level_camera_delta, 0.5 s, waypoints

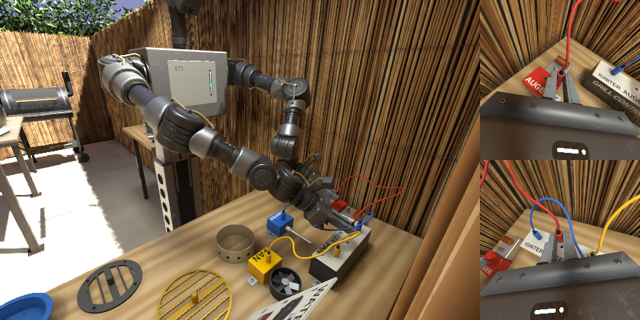R 294 397 465, 83 51 -22, -25 0 -97, 14. L 344 428 672, 82 49 -29, -34 0 -94, 13. Base. Camera 1346, 0 39 92, 100 0 0

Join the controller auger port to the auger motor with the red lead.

R503522506500500500487 L521510519500500501487 B500500500
